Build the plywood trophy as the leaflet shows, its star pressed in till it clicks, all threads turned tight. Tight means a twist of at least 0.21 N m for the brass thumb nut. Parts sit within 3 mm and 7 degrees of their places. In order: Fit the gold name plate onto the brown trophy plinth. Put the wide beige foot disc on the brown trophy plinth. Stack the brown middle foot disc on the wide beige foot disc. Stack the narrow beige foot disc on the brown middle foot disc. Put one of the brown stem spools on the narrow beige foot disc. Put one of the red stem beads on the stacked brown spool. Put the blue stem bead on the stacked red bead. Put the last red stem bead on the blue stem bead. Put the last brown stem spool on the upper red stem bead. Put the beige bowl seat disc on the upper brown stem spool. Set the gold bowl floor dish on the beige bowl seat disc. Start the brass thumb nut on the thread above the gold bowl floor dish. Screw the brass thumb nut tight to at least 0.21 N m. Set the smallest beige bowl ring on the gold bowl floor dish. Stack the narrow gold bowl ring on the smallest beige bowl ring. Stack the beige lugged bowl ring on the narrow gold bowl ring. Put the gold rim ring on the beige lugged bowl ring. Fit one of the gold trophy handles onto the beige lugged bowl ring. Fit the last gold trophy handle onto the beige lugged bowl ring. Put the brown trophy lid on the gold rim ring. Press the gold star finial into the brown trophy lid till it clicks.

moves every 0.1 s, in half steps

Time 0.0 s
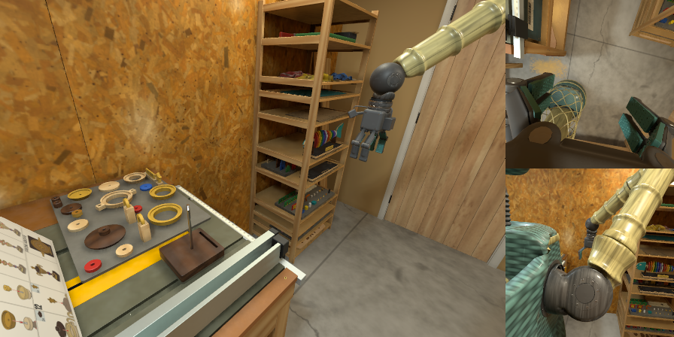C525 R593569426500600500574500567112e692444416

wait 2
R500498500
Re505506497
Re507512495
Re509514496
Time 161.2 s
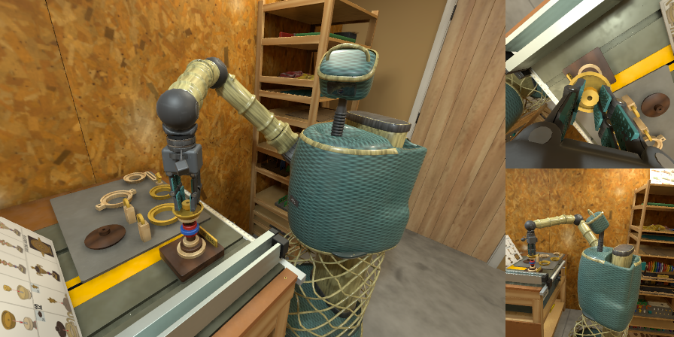C525 R457587378500600502401500515026e458514497

R500498500501610504500
R500498500501610504500e558444486
R500498500501610506500
R500498500501608504500e566446480
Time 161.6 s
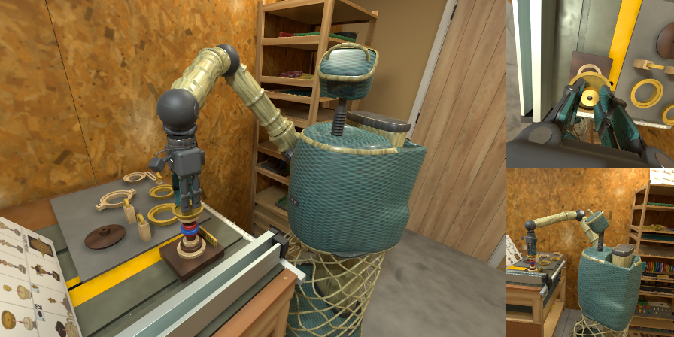C525 R457587378500600501444499583026e470502494

R500498500501608504500e567452476
R500498500501610504500
R500498500501610504500e579452466
R500498500501608504500
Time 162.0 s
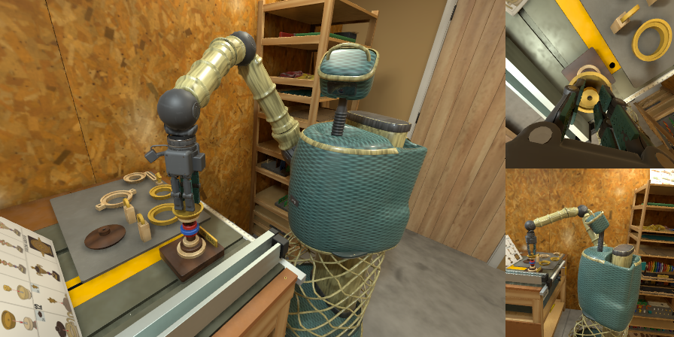C525 R457587378500600502524498597026e485492489

R500498500501608504500e582462461
R500498500501610504500
R500498500499610504500e588470454
R500498500499610504500
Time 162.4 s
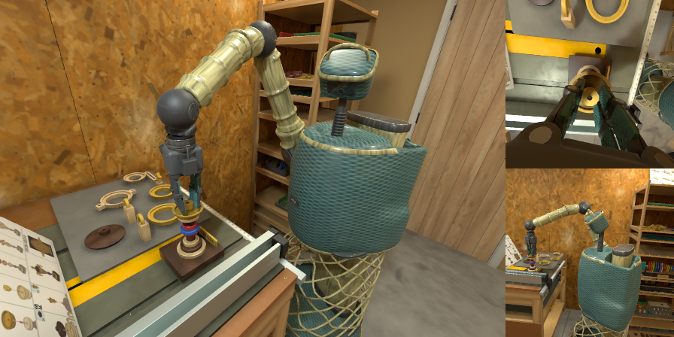C525 R457587378500600502588499548026e503485480

R500500502501608504500e592478447
R500500502501608506500
R500498500501592506500e581492450
R500498500501570506500
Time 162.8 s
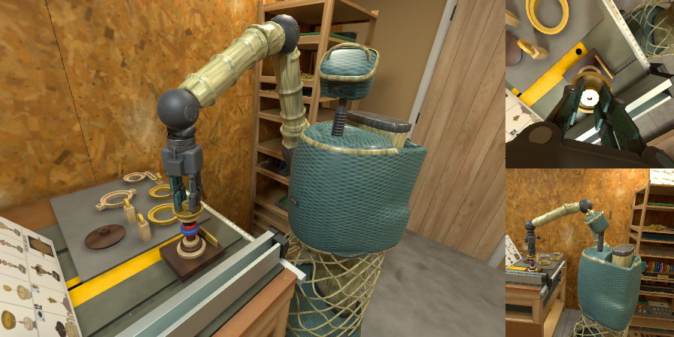C525 R457587378500600502597500476026e520482469

R500498502501540504500
R500498502502516502500
hold
hold
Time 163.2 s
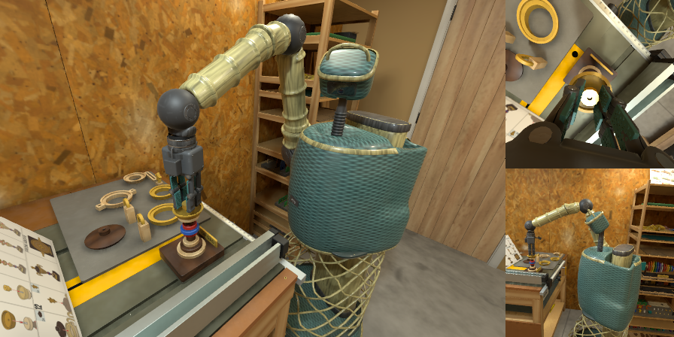C525 R457587378500600502593501464026e525482466

R500498500502498502513
hold
hold
hold
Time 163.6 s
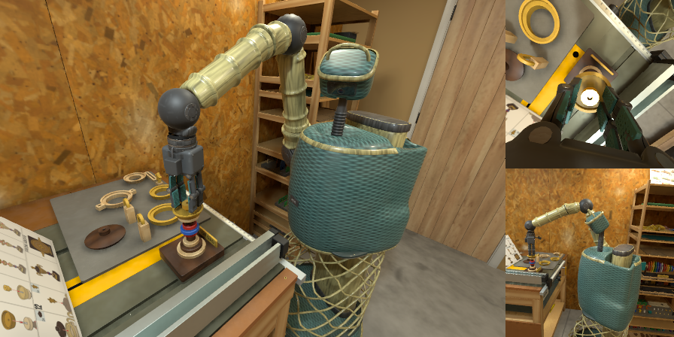C525 R457586378499600502594502465040e525482466

R500502500500496500500
R500502502500482500500
R500500502500458498500
R500500500500424498500e437502543
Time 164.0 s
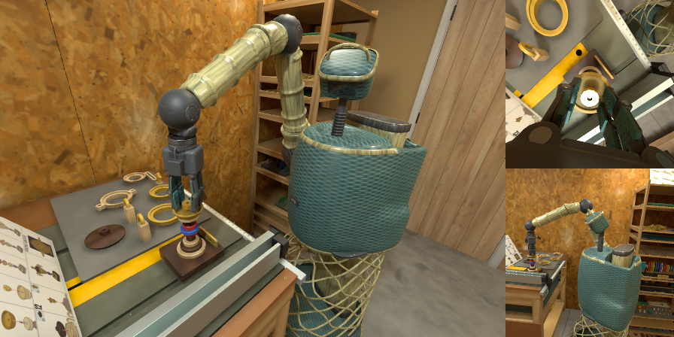C525 R457586379499600502599501488040e522482468

R500500500500398498500
R500500500502388498500e407514557
R500498500502386498500
R500500500501386496500
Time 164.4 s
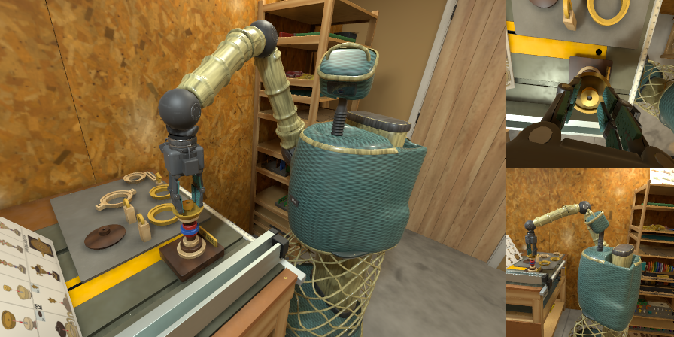C525 R457586378498600502575500566040e503484480

R500500500501386496500e408536547
R500500500503384497500
R498500500502386498500e414544536
R502500498500386498500
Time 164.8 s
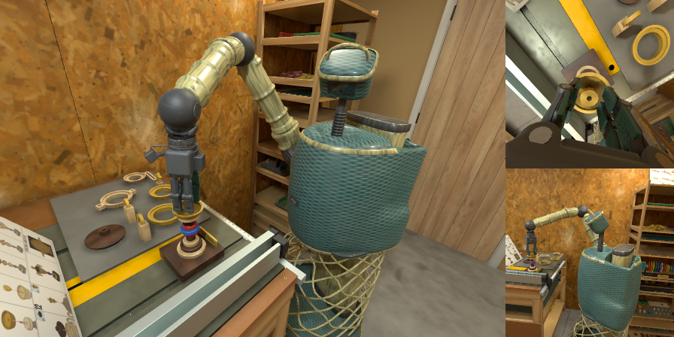C525 R457586378498600502498498600040e484493489

R502502500501386496500e424550528
R500500500503386497500
R500500498503386497500e430554519
R502500498500386498500
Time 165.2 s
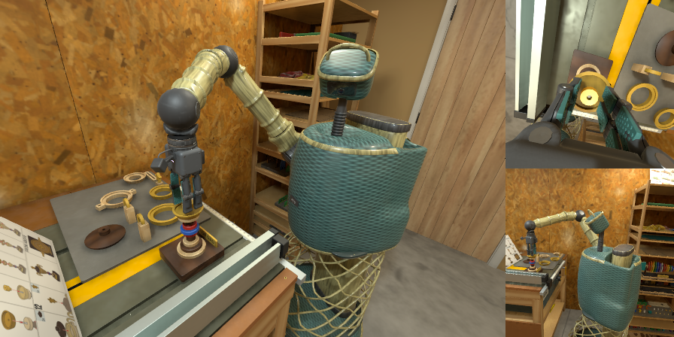C525 R457586378499600502422498563040e469504494

R500502500500384498500e437556515
R500502500502386498500
R500502500503386497500e448558505
R502500500503388497500
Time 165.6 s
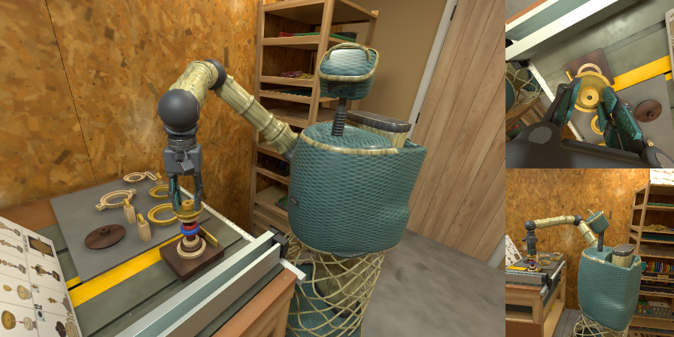C525 R457587378499600502402499481040e456516497

R500500500500390498500e456554503
R500500498500392498500
R500502500502390498500e462554498
R500500500502392498500
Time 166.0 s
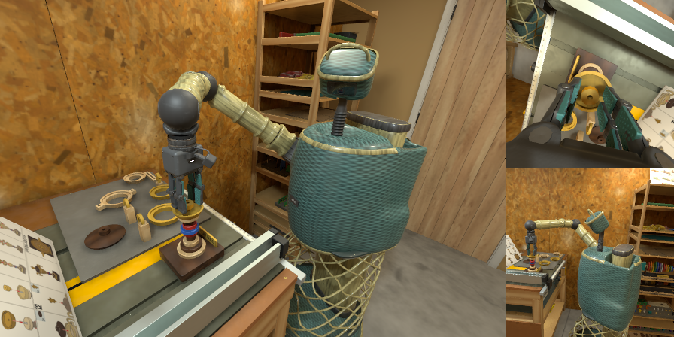C525 R457587378499600502447501415040e448527497

R500500500502392498500e468550495
R502500498502392498500
R502502498501390496500e473548494
R500500500501392496500e475548494
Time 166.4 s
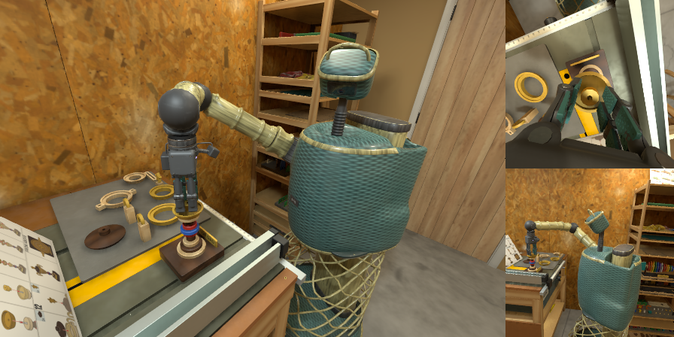C525 R457587378499600502527502404040e441537496

R500500502502396498500e479544493
R500500500502408498500
R502502498500426498460e487528493
R500500500500454500500
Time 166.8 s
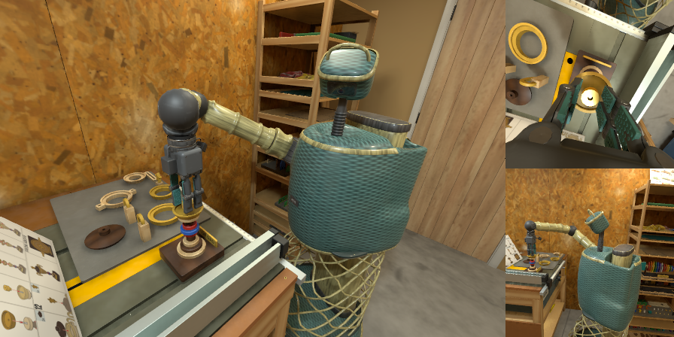C525 R457587378499600502576502434036e438545495

R500500500500482500500
hold
hold
R498500502500528500500e503492503
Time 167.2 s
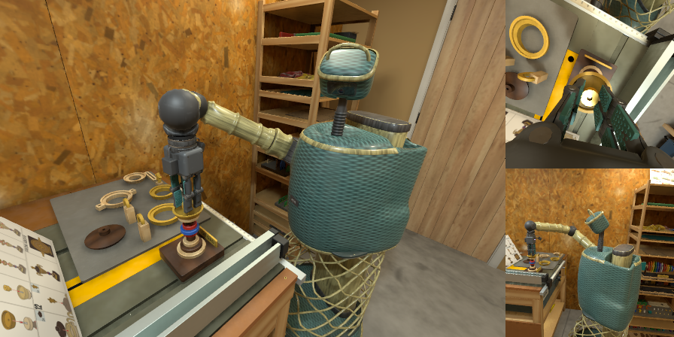C525 R457587378499600502579502439027e437546494

R498500500500570502500e511476505
R498500500500600502500
R498500500499610504500e521456509
R498498502499612504500
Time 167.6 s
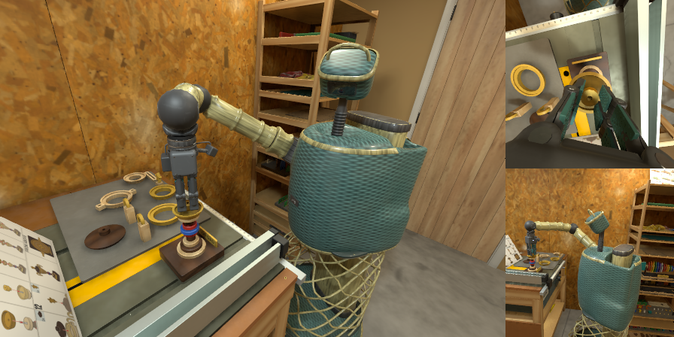C525 R457587378500600502519502402027e440539496

R498498502499612504500e527452508
R500498500499612504500
R498498500499612504500e532448503
R500498502499612504500e532450503
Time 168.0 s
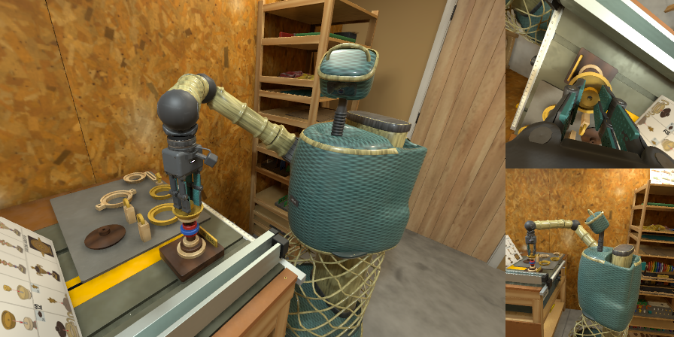C525 R457587378500600502441501420027e446529497

R500498502499612504500
R500498502499612504500e539446500
R500498502499612504500
R500498502499610504500e546444496
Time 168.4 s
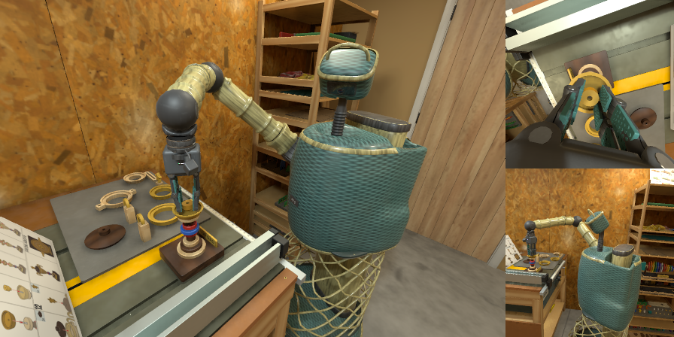C525 R457587378500600502402501479027e454518497

R500498502501612506500e550446495
R500498502501612506500
R500498502501610506500e560442489
R500498502501612504500
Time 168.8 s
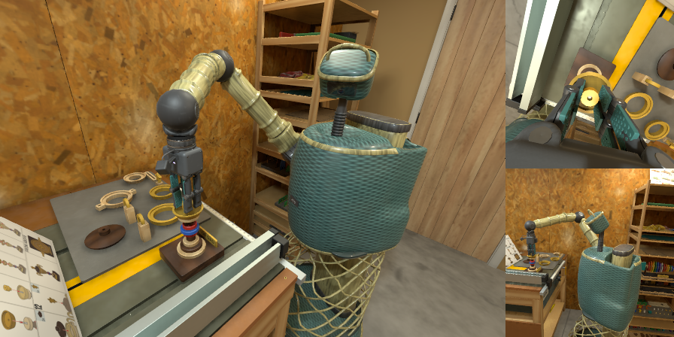C525 R457587378500600502418499558027e465507495

R500498502501612504500e565442482
R500498502501612504500
R500498502501612504500e575448474
R500498502501610504500
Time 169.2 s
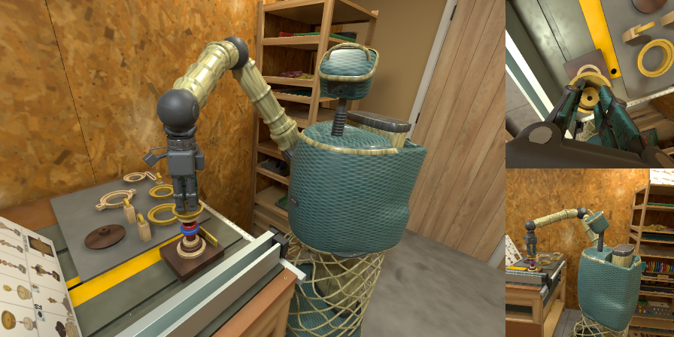C525 R457587378500600501498499600027e478496491

R500498500501610504500e582454465
R500498500501612504500
R500498500501610504500e588460456
R500500500501610504500
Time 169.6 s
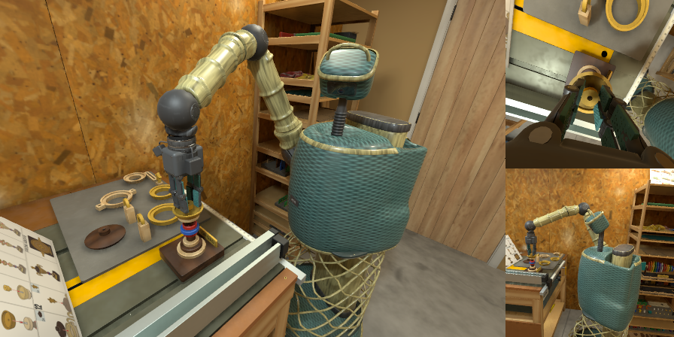C525 R457587378500600502565499576027e496487484

R500500502501610504500e589472450
R500500502501610504500
R500500502499610504500e592484445
R500500500499598504500
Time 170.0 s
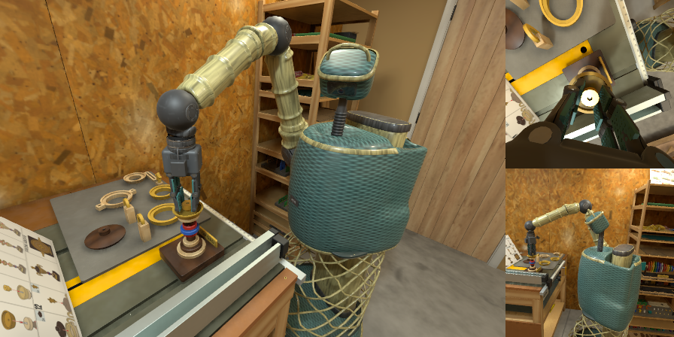C525 R457587378500600502600500493027e514482473

R500500500501574504500e567494457
R500500500501546504500
R500498500501520504500
hold
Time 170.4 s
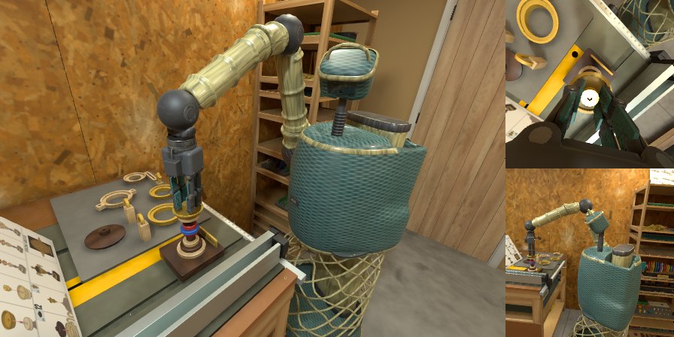C525 R457587378500600502594501465027e523482467

hold
R500498502500500502500
R500498500500500502513
hold
hold
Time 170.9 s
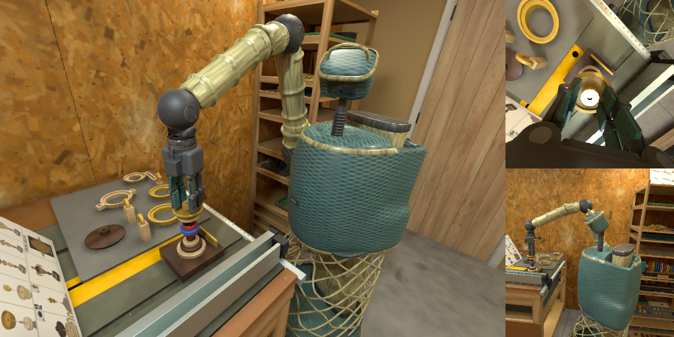C525 R457587378500600502594501465038e524482466

hold
R500502500500498500500
R500500500500484500500
R500500500500466500500
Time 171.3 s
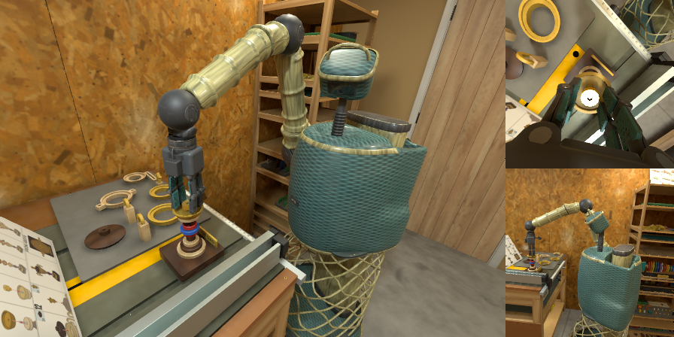C525 R457587378499600502594501467040e523482467

R498500502502432500500e444504539
R500500502502402498500
R498500502501388496500e407516557
R500500500501384496500
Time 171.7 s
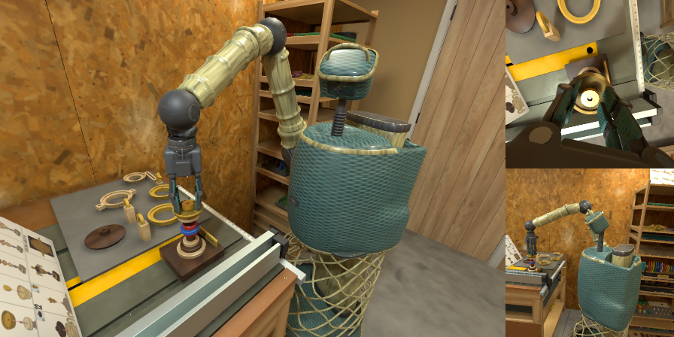C525 R457587379499600502597501524040e508484477

R500500498500386498500e407528551
R500500498500386498500
R500500500503386497500e413538540
R500500500503386497500
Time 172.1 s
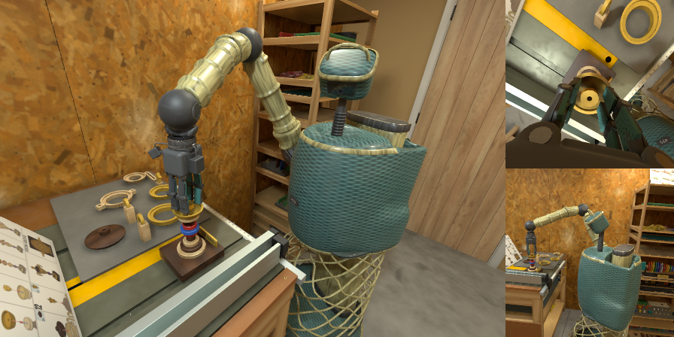C525 R457587378499600502534498594040e488490487

R500500500500386498500e419548533
R502500500500384498500
R500500500503384497500e425554524
R500500498503386497500
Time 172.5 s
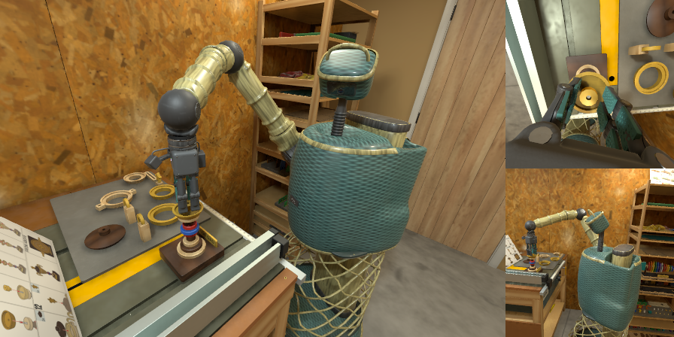C525 R457587379499600502450497586040e472501493

R500502498500388498500e435556516
R502502500500386498500
R500500502502384498500e444556510
R500500500502386498500
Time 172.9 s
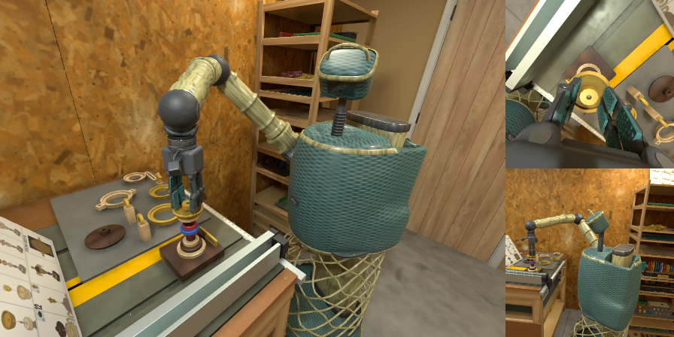C525 R457587379498600502402498517040e459513497

R500502498503388497500e454554504
R502500500503390497500e457556501
R500500500500390498500
R500500500500390498500e463550500
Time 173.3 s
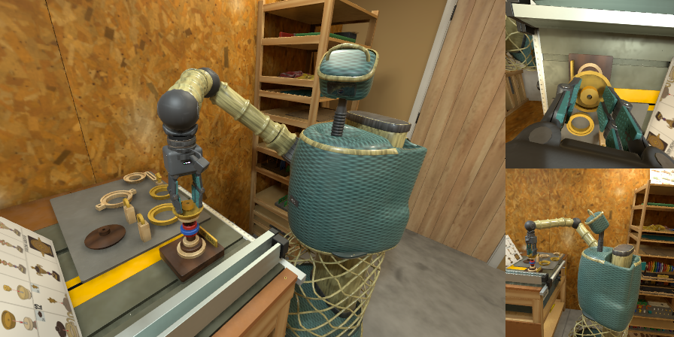C525 R457587378499600502421500438040e450524497

R502500498502392498500
R500502498502392498500e469550493
R502502500502392498500
R500500500503392497500e473548494
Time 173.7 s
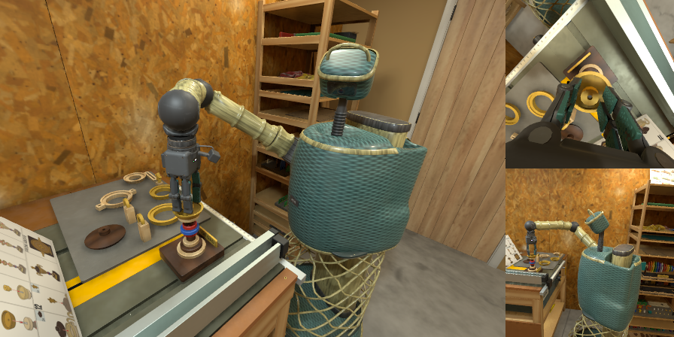C525 R457587378499600502492502400040e443535496

R500498500501392496500
R500502498500394498500e479544495
R502502500500404498500
R500500500502424498500e485534493
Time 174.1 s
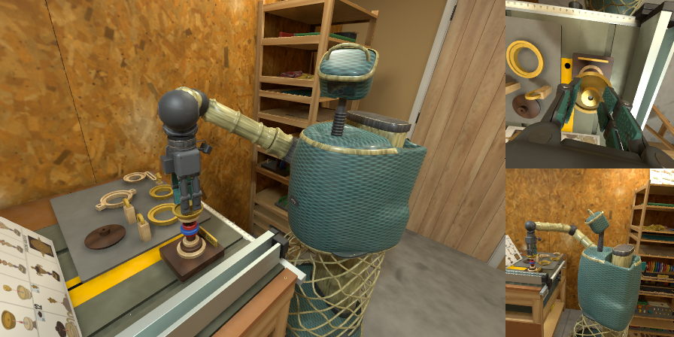C525 R457587378499600502565502424040e438544495

R500498500502448500460
R500502498500476500500
R502500500
hold
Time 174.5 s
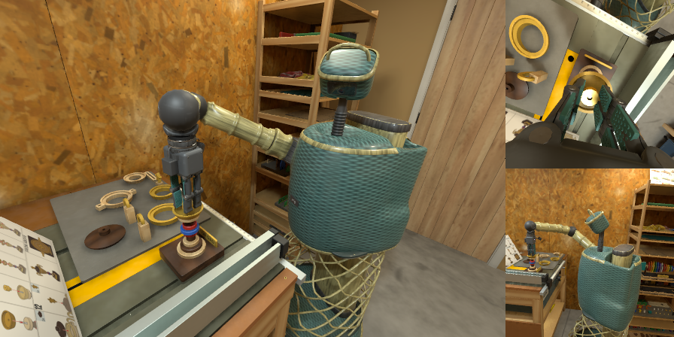C525 R457587378499600502581502441027e437547494

R498500502500508500500
R500504502500522500500
R500504502500548500500e505486503
R500504502500578502500
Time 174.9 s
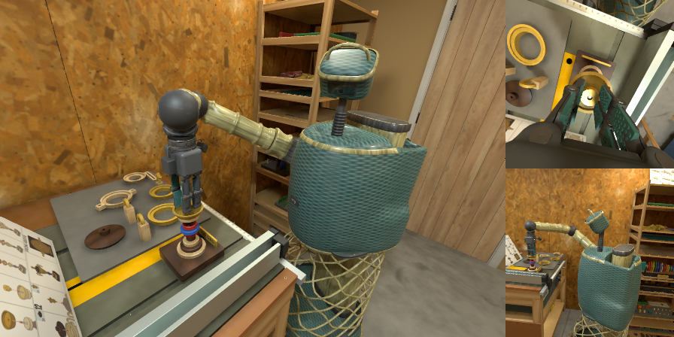C525 R457587378499600502569502428027e438545494

R500504502500598502500e517464508
R500504502499608504500e519462508
R500504502499610504500
R500504502500612502500e527452508
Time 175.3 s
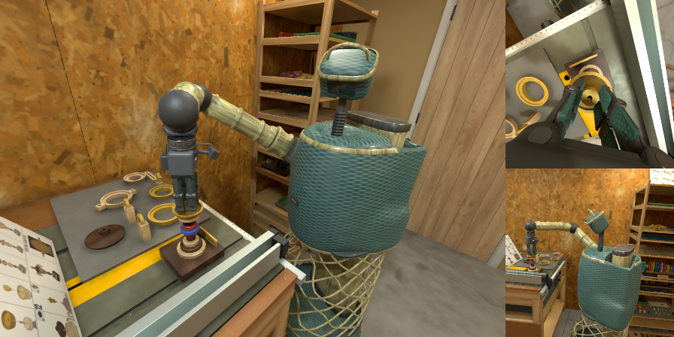C525 R457587378499600502500502400027e442536496

R500504502500612502500e527456506
R500504502499612504500e530452505
R500504502499614504500
R500504500499612504500e537448500
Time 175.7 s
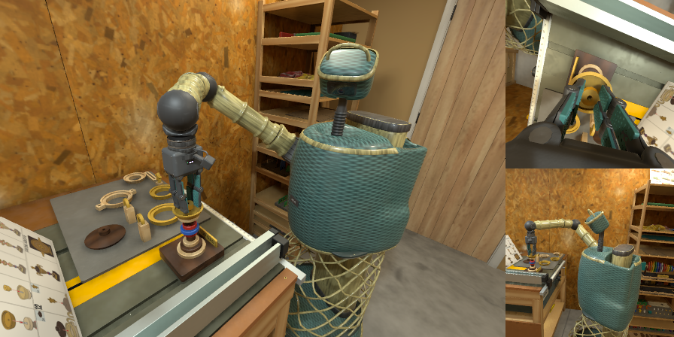C525 R457587378500600502426501433027e448526497

R500504500499612504500
R500504500501612504500e542448497
R500504500501612504500
R498504500499612504500e549446492
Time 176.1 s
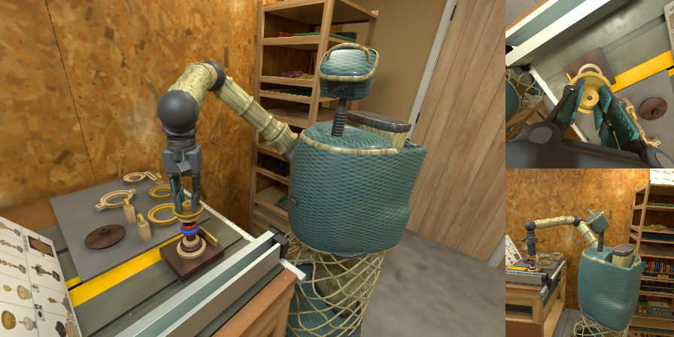C525 R457587378500600502400500509027e457515497

R498504500499612504500e551446491
R498504500501610504500e556444486
R498504500501610504500e561444483
R498504500501610504500e566446480
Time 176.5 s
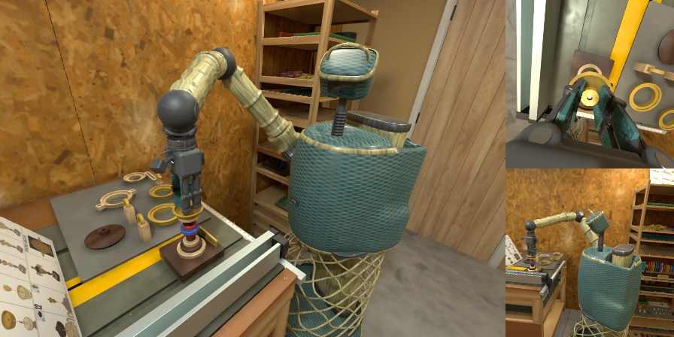C525 R457587378500600501439499579027e468504495

R498504500501612504500e569448474
R498504502501610504500
R498504502501610504500e577452468
R498504502501612504500
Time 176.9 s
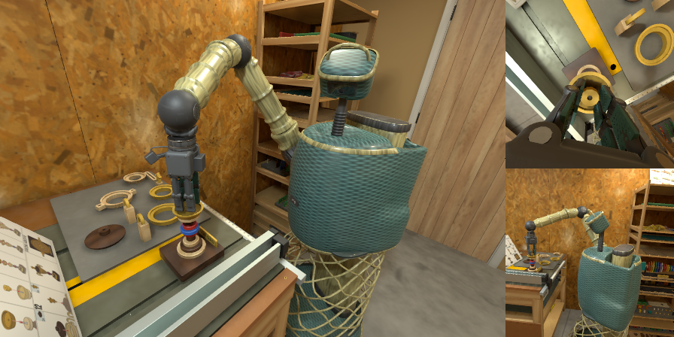C525 R457587378500600501517499599027e483494490

R498504502502612502500e583458459
R498504502502614502500e584464455
R498502500501606504500
R500502500499584504500e567478464
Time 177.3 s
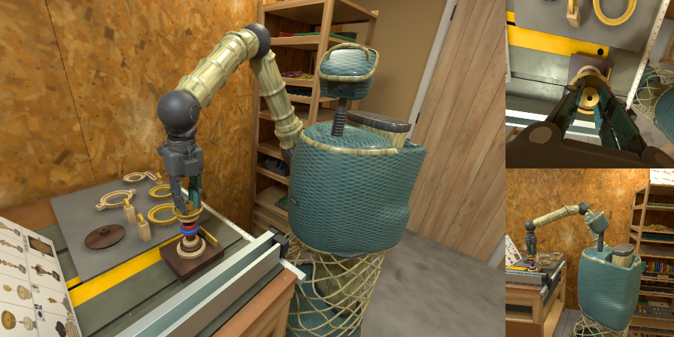C525 R457587378500600502577499564027e500486481

R500502500500558502500
R498502500500530502500
hold
R498502500
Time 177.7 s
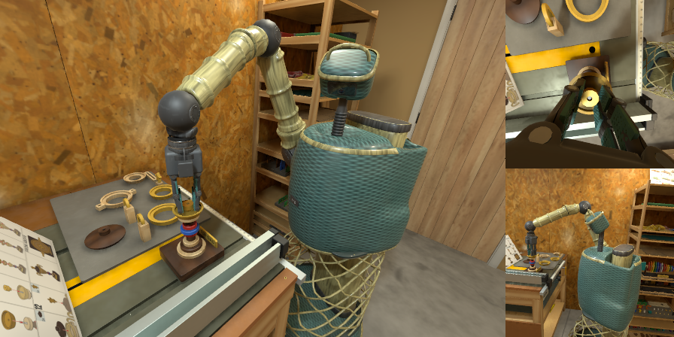C525 R457587379499600502594500534027e506484478

R498502500500502500500
R498502500500514500500
R498502500500542502500
R498502500500558502500e547490472
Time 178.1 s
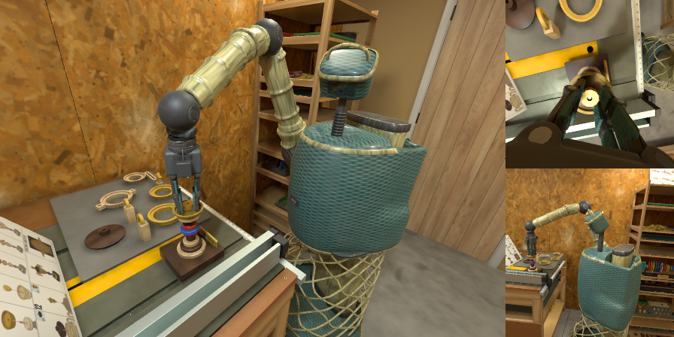C525 R457588379499600502598500521028e509483476

R498502500500554502500
R498502502500540502500
hold
R500502500502510502500
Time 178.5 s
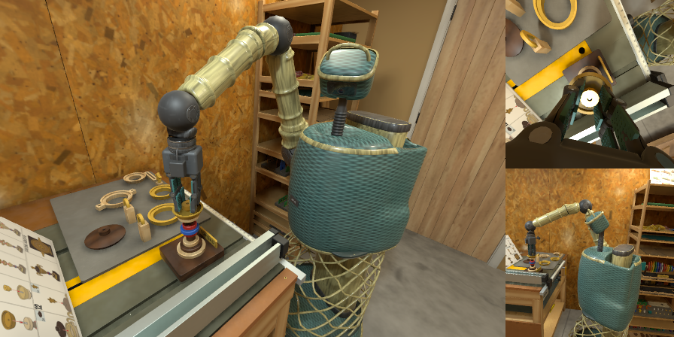C525 R457588379499600502600501493027e515482472

R498502500
hold
R498502500500502500513
hold
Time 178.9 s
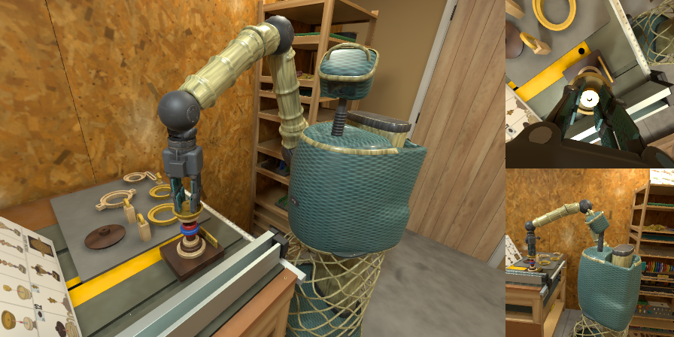C525 R457588379499600502600501492030e516482472

hold
hold
R502498500500494502500
R500496500500480500500e482502515
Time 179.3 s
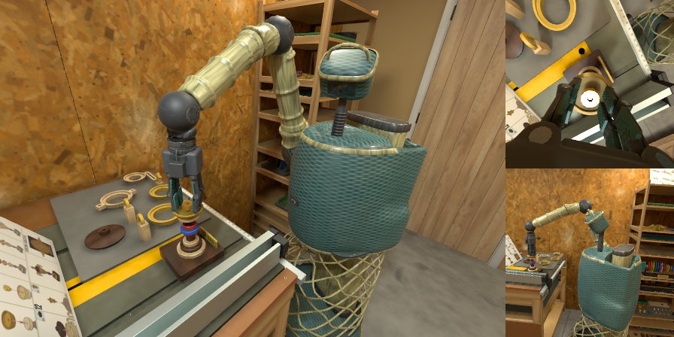C525 R457588379499600502600501492040e516482472

R500494500500456498500
R498498500502420498500e434512541
R500500500502396498500
R500500500500388498500e411526552
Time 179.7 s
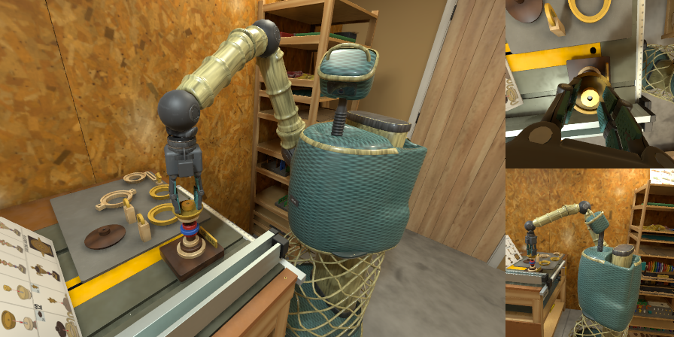C525 R457587379499600503589500546040e503485479

R500500500501386496500
R500500500503386497500e411538542
R500500500500386498500
R502500500500386498500e420546536
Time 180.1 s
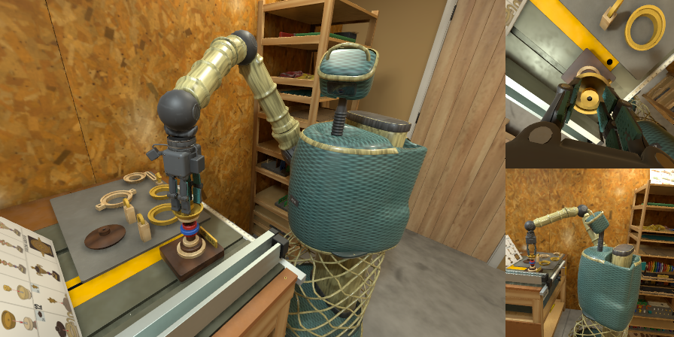C525 R457587378499600502523498597040e485492489

R502500500503386497500
R500502498503386497500e425554522
R500502498500396498500
R500500500500418498500e452540514
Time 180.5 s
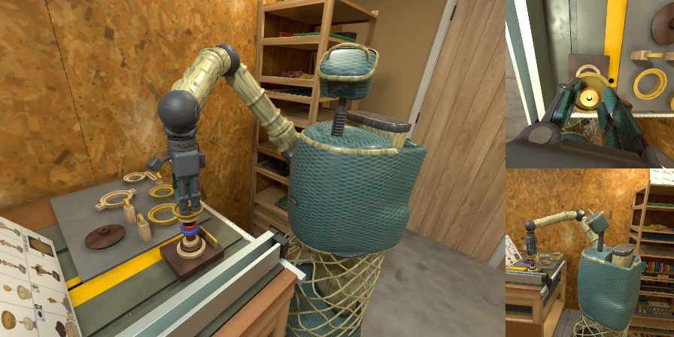C525 R457587378499600502443498582040e469503494

R502498500500444498460
R500500498500474498500
hold
hold
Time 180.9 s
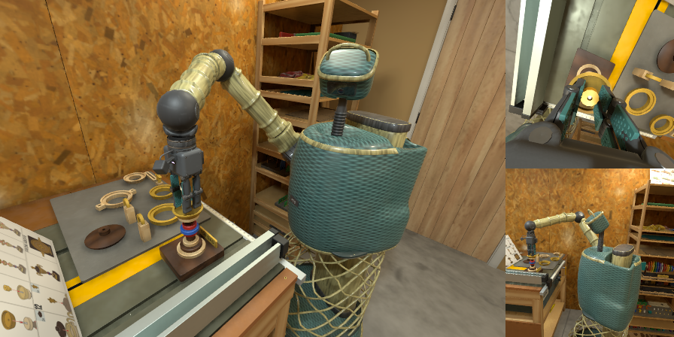C525 R457587378499600502424498565026e465507495

R500500502500506502500
R500502502500520502500
R498504502500536500500
R498504502502548500500e522482493
